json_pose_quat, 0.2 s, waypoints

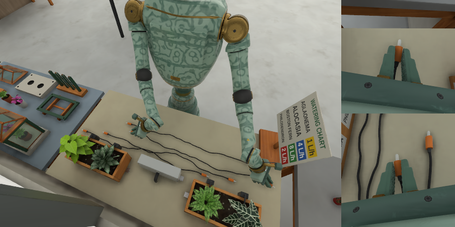R 467 -147 43, 17 -71 -69, -97 -24 0, 13. L 472 613 44, 20 69 -69, 97 -25 3, 13. Base. Camera 766 260 902, -49 -24 -84, -38 92 -4
{"right": {"position": [0.467, -0.147, 0.043], "rotation": [0.244, 0.723, -0.566, 0.312], "gripper": 0.013}, "left": {"position": [0.472, 0.613, 0.044], "rotation": [0.228, -0.724, -0.568, -0.318], "gripper": 0.013}, "base": [0.000, 0.000, 0.000]}

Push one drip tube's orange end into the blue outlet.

{"right": {"position": [0.443, -0.146, 0.071], "rotation": [0.237, 0.745, -0.531, 0.327], "gripper": 0.000}, "left": {"position": [0.448, 0.613, 0.072], "rotation": [0.217, -0.747, -0.535, -0.330], "gripper": 0.000}}
